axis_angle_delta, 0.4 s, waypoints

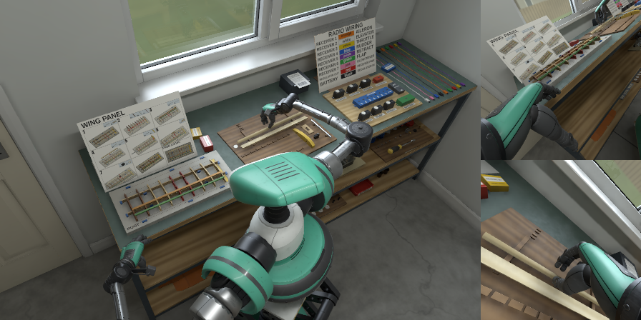R 405 -601 917, 0 2 -100, 92 -39 -1, 17, tips 15 31 125, 23 63 126, 6 63 126, -10 40 66, -22 39 59. L 423 205 873, -4 -36 -93, -62 74 -26, 96, tips 15 12 123, 21 -106 124, 4 -106 125, -13 -107 122, -28 -104 102. Base. Camera -156 567 2106, 34 -57 -75, -84 -55 4

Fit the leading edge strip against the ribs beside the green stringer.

right position: -0.4 0.1 -2.3; rotation: 0.34 0.92 -0.18 0.1; gripper: 1.7; thumb: 0.0 0.1 0.0; index: 0.0 -0.1 0.0; middle: 0.0 0.0 0.0; ring: 0.0 0.0 0.0; little: 0.0 0.0 -0.1
base: 0.0 0.0 0.0
